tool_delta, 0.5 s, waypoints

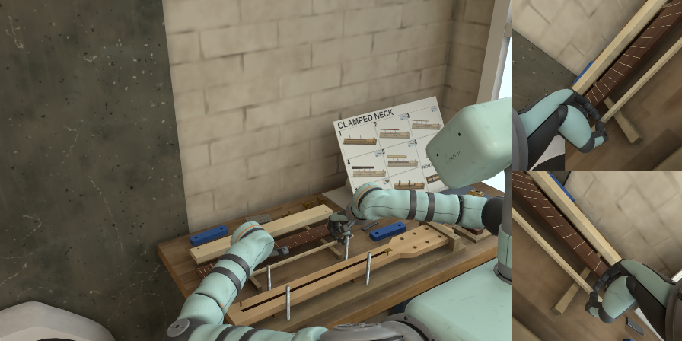R 195 756 1064, -2 100 3, -49 -4 87, 0, tips 15 29 90, 16 45 92, 6 37 56. L -67 756 920, -2 100 3, 49 4 -87, 0, tips 14 -29 90, 16 -45 91, 6 -36 56. Base. Camera 775, -2 45 89, 100 4 0

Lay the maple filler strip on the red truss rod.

R500499501504499500501t501504498i501496498m500501498 L499503501496500501501t501496498i501504498m500500499 B500501500
